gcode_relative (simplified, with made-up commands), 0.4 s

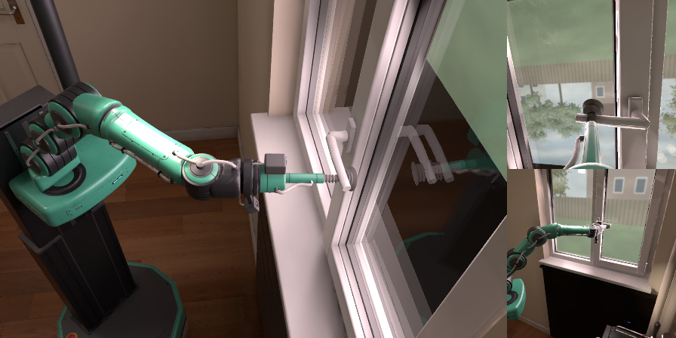R 804 213 1582, 79 62 -1, -62 79 -2, 40. Camera 970 -308 2180, -40 53 -75, 79 62 1

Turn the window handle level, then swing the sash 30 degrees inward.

G91 G1 X-24.6 Y-34.3 Z-7.9 A-0.4 B0.1 C3.8 S40.0
